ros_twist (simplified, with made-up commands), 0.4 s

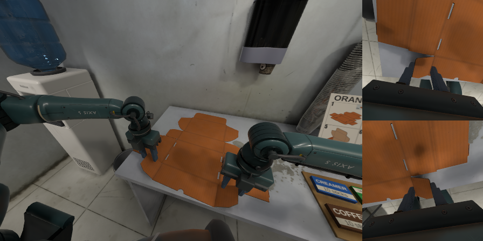R 334 -85 57, 1 9 -100, -14 -99 -9, 41. L 376 219 58, -2 -8 -100, -13 -99 8, 42. Base. Head 15 35. Camera 113 22 444, 79 21 -58, 26 -97 0

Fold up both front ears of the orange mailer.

right_twist: {linear: {x: 0.013, y: 0.094, z: 0.056}, angular: {x: 0.00, y: 0.00, z: 0.00}}
right_gripper: {position: 0.040}
left_twist: {linear: {x: -0.012, y: -0.095, z: 0.056}, angular: {x: 0.00, y: 0.00, z: 0.00}}
left_gripper: {position: 0.040}
cmd_vel: {linear: {x: 0.000, y: 0.000}, angular: {z: 0.000}}
head: {pan: 0.00, tilt: 0.00}
